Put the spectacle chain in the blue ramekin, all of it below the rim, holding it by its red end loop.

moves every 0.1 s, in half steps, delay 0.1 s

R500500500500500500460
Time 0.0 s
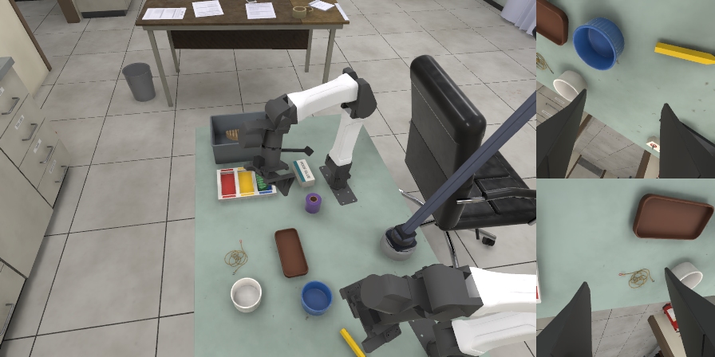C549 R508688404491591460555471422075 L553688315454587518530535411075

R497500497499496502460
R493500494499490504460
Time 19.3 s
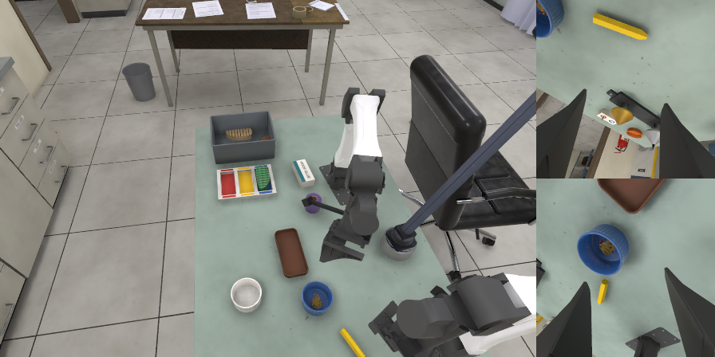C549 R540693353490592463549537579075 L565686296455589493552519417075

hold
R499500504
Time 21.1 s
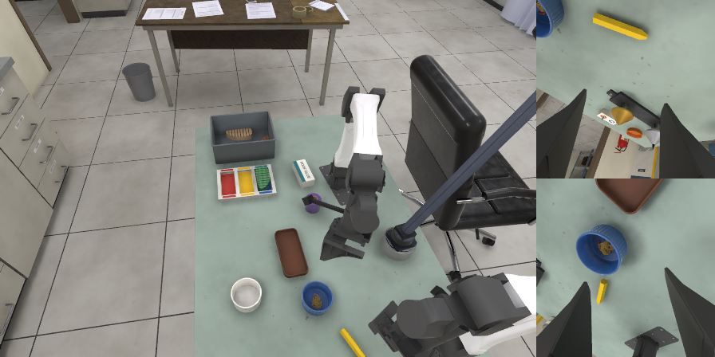C549 R540693354490592463549537579075 L565686296455589493552519417075

hold
hold
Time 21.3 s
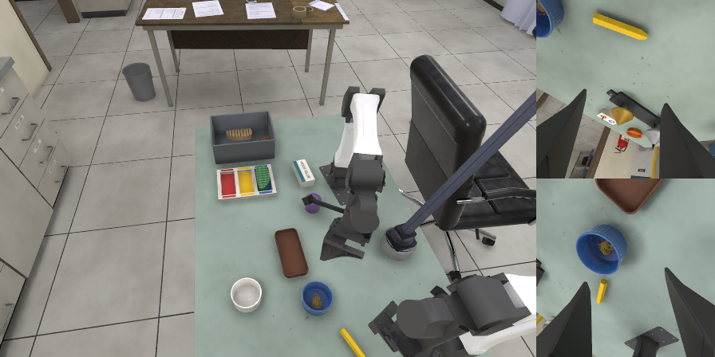C549 R540693354490592463549537579075 L565686296455589493552519417075

hold
hold
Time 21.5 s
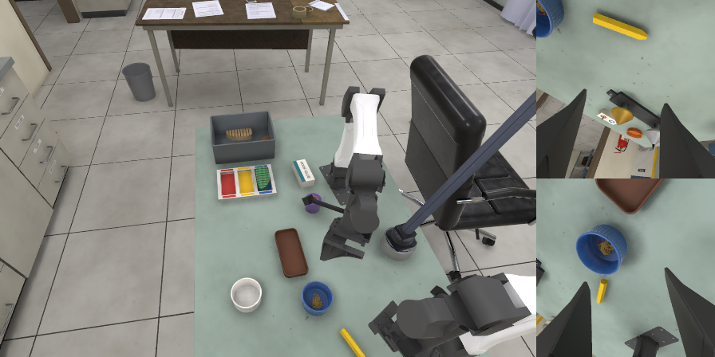C549 R540693354490592463549537579075 L565686296455589493552519417075

hold
hold
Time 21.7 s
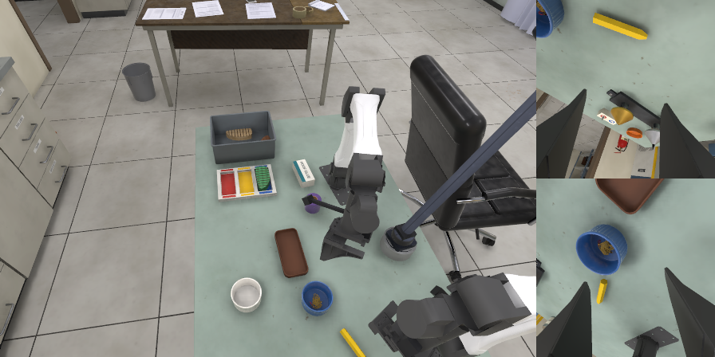C549 R540693354490592463549537579075 L565686296455589493552519417075

hold
hold
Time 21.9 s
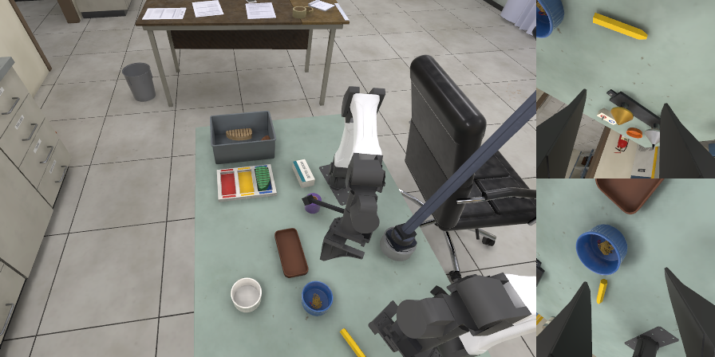C549 R540693354490592463549537579075 L565686296455589493552519417075

hold
hold
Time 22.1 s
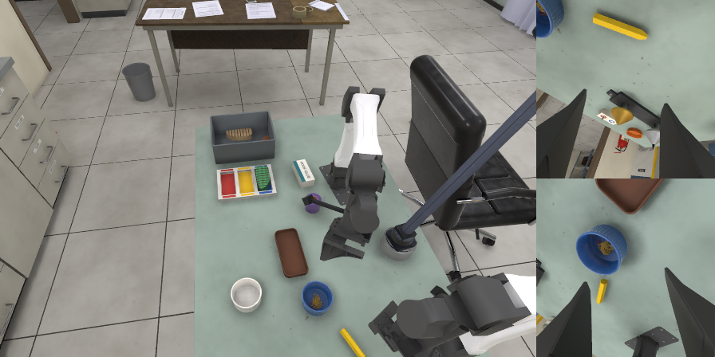C549 R540693354490592463549537579075 L565686296455589493552519417075

hold
hold
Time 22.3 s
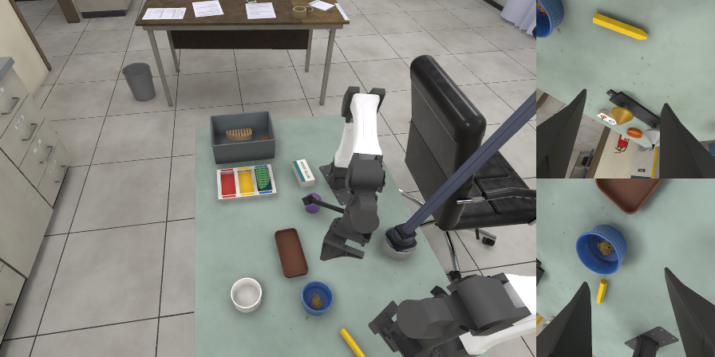C549 R540693354490592463549537579075 L565686296455589493552519417075

hold
hold
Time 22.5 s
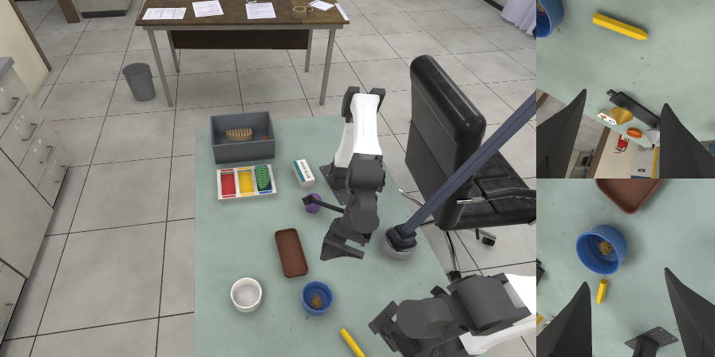C549 R540693354490592463549537579075 L565686296455589493552519417075

hold
hold
